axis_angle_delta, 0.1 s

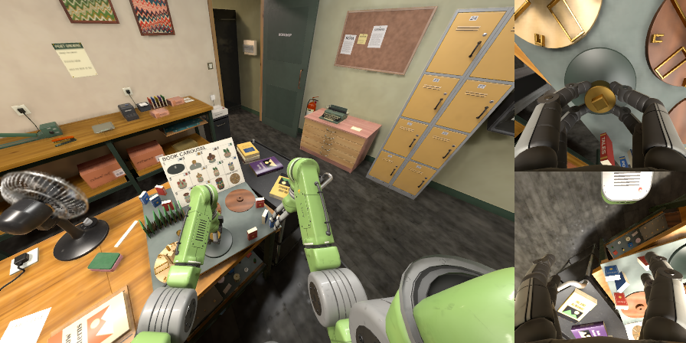R 469 -248 210, 0 0 -100, 0 100 0, 126, tips 18 -74 147, 18 74 147, -18 74 147, -18 -74 147. L 540 65 99, 0 1 -100, 97 -23 0, 25, tips 19 20 146, 18 -21 146, -18 -20 146, -18 20 146. Base. Head -14 40. Camera 117 -21 793, 74 -18 -64, -24 -97 0

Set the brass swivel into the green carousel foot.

right position: 0.0 0.0 0.0; rotation: -0.46 -0.89 0.00 0.1
left position: 0.0 0.1 -0.4; rotation: 0.21 -0.98 0.06 0.1; gripper: 1.0; thumb: -0.1 -1.6 -0.6; index: 0.0 2.3 -0.9; middle: 0.0 2.2 -0.9; ring: 0.0 -2.2 -0.9
base: 0.0 0.0 0.0
